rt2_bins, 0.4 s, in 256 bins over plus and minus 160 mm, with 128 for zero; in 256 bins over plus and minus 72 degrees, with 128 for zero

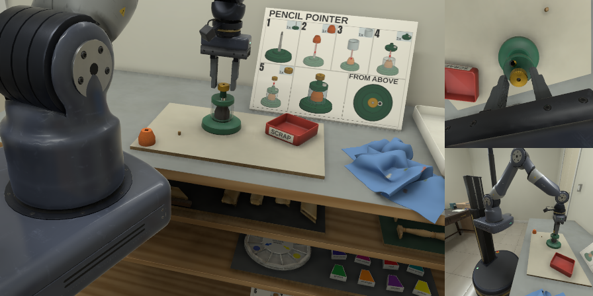R 573 92 125, 0 0 -100, -34 94 0, 37. Base. Camera -215 -417 451, 74 47 -47, 56 -83 5

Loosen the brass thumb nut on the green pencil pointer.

0 128 128 128 128 128 50 168 128 128 128
